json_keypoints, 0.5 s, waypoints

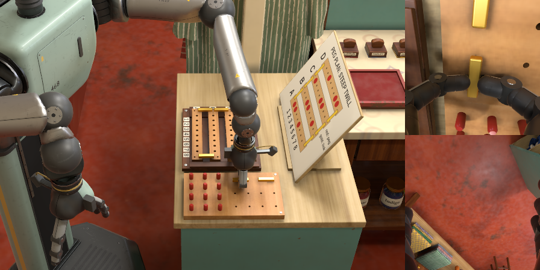R 421 -383 282, 0 0 -100, 0 100 0, 126, tips 0 -75 145, 23 74 147, 0 74 147, -23 74 147. L 578 162 7, -4 7 -100, 46 -88 -8, 6, tips 0 14 129, 23 -98 133, 0 -10 131, -23 -98 133. Base. Camera 1007 -999 1300, -32 67 -67, 90 44 1
{"right": {"points": [421.4, -383.2, 401.6, 420.9, -455.9, 281.4, 420.8, -309.8, 281.8], "thumb": [0.0, -75.4, 145.1], "index": [23.0, 73.7, 146.7], "middle": [0.0, 73.7, 146.7], "ring": [-23.0, 73.7, 146.7]}, "left": {"points": [582.0, 153.6, 126.3, 583.7, 150.3, 5.6, 571.6, 173.6, 7.7], "thumb": [0.0, 14.2, 129.0], "index": [23.0, -98.4, 132.9], "middle": [0.0, -9.9, 130.9], "ring": [-23.0, -98.4, 132.9]}, "base": [0.0, 0.0, 0.000]}

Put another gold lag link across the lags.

{"right": {"points": [421.5, -383.2, 401.5, 421.0, -456.1, 281.4, 420.9, -310.0, 281.6], "thumb": [0.0, -75.3, 145.1], "index": [23.0, 73.6, 146.8], "middle": [0.0, 73.6, 146.8], "ring": [-23.0, 73.6, 146.8]}, "left": {"points": [579.6, 154.9, 152.1, 579.7, 154.2, 31.7, 570.5, 171.9, 33.2], "thumb": [0.0, 11.9, 127.8], "index": [23.0, -94.3, 136.8], "middle": [0.0, -5.2, 127.9], "ring": [-23.0, -94.1, 135.7]}}
